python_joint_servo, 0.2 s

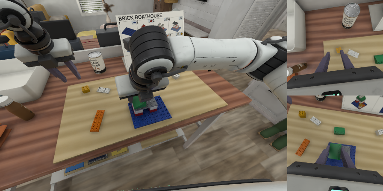R joints 92 19 -79 121 -109 98 86, 415 -4 89, 43 10 -90, 23 -97 0, 47. L joints 102 52 -87 105 -99 93 69, 528 272 119, 34 10 -93, 28 -96 0, 44. Torso joints 365. Base. Camera 148 -6 403, 66 -5 -75, -8 -100 0
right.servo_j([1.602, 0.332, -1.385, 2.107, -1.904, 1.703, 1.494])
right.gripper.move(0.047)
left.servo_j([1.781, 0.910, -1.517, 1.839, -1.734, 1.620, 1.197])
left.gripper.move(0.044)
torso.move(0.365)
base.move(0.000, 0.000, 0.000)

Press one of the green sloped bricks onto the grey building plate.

right.servo_j([1.600, 0.334, -1.386, 2.107, -1.906, 1.701, 1.492])
right.gripper.move(0.037)
